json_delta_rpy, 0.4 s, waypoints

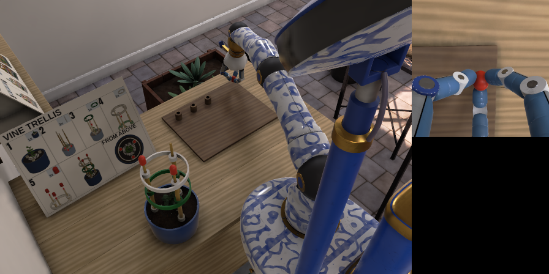R 715 -270 61, 21 -8 -97, -51 -86 -3, 13, tips 0 -14 146, 13 7 146, -13 7 146. Base. Camera -258 543 1101, 56 -38 -74, -60 -80 -5

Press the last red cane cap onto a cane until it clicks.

{"arm": {"position": {"x": -0.1, "y": 0.1, "z": 6.0}, "grip": 0.00, "thumb": {"thumb_x": 0.0, "thumb_y": 10.2, "thumb_z": -5.0}, "index": {"index_x": -14.0, "index_y": -9.0, "index_z": -8.0}, "middle": {"middle_x": 14.0, "middle_y": -8.1, "middle_z": -8.0}}}
